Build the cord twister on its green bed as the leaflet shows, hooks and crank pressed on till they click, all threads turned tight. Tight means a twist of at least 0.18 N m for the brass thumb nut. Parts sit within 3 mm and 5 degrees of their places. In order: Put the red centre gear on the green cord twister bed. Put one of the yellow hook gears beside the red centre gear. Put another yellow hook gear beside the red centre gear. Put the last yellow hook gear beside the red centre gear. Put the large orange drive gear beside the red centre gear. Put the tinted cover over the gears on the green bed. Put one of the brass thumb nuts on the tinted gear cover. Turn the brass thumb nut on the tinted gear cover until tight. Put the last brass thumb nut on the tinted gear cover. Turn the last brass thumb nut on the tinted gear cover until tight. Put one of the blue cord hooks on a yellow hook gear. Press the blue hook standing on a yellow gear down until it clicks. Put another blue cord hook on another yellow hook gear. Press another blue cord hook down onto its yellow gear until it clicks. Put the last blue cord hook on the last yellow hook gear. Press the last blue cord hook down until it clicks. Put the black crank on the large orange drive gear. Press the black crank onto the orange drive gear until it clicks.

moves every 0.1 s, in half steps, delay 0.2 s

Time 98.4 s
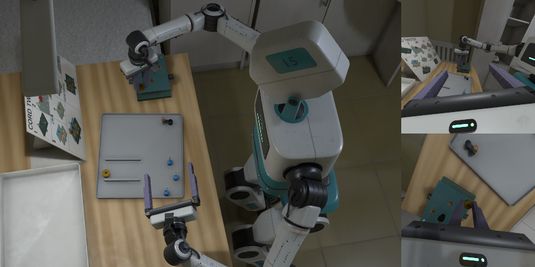C560 R469943551500600499412500452025e532886591 L498891443488510599593467515128e571918359

R500500500499610498500
R500500500500610500500
R499500498500610500500
R499500498500608500500
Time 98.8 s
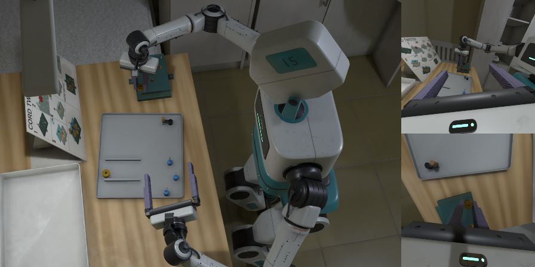C560 R469943551500600499406500533025e532887590 L498891443488510599593467515128e571918359

R500500500500608500500
R500500500500610500500
R498500501500610500500
R498500501500608500500
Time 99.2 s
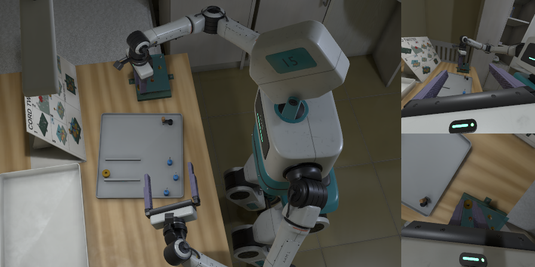C560 R469943551499600500461500592025e532889590 L498891443488510599593467515128e571918359

R498500501500608500500
R498500501500610500500
R498500501500610500500e500500500
R498500501500610500500
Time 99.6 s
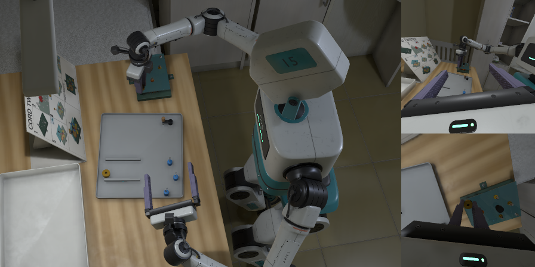C560 R469943551499600500542500591025e532890589 L498891443488510599593467515128e571918359

R498500501500610500500
R498500501500610500500
R498500501500610500500
R498500501500608500500
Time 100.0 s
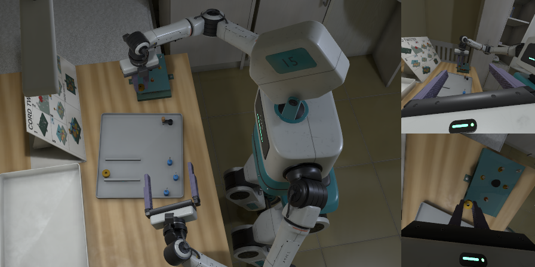C560 R469943551500600501596500529025e532891589 L498891443488510599593467515128e571918359

R498500501500602500510
R500500500500570500509
R500500500500534500500
R500500500500512500500
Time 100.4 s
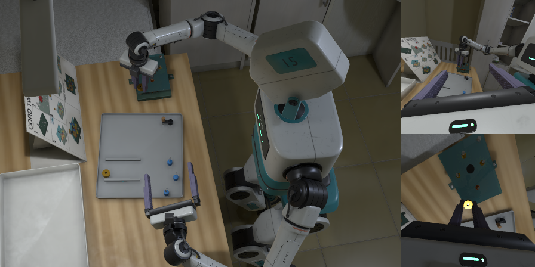C560 R469943551500600501589500454025e532893588 L498891443488510599593467515128e571918359

hold
hold
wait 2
R500500500500454500500
R500500500500408500500
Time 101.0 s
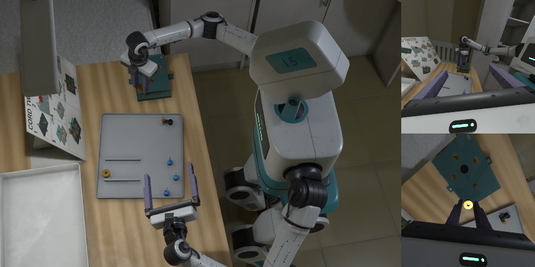C560 R469943551500600501584500446034e532893588 L498891443488510599593467515128e571918359

R500500500500392500500
R500500500500390500500
R500500500500390500500
R500500500500392500500
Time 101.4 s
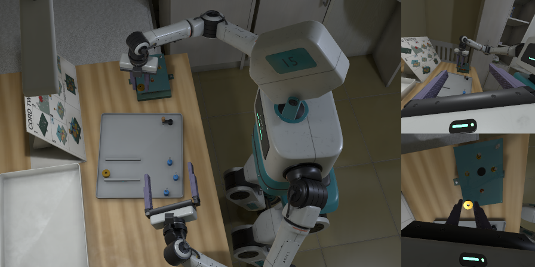C560 R469943551500600501600500499034e532892588 L498891443488510599593467515128e571918359

R500500500500392500500
R500500500498390501500
R500500500498390501500
R500500500501392502500
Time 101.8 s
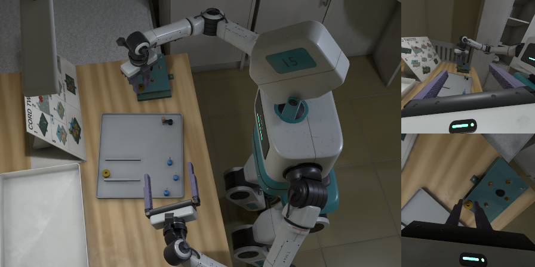C560 R469943551500600500568500573034e532890589 L498891443488510599593467515128e571918359

R499500498501392502500
R500500500500390500500
R501500502500390500500
R500500500500392500500
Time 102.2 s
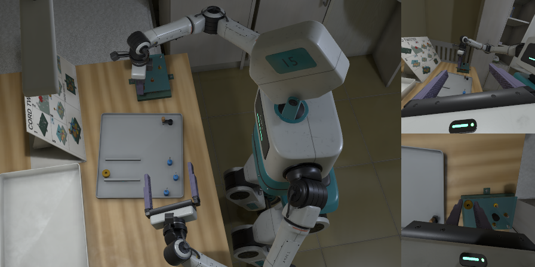C560 R469943551499600500491500600034e532889590 L498891443488510599593467515128e571918359

R500500500500392500500
R500500500500392500500
R500498500500392500500
R500500500500390500500
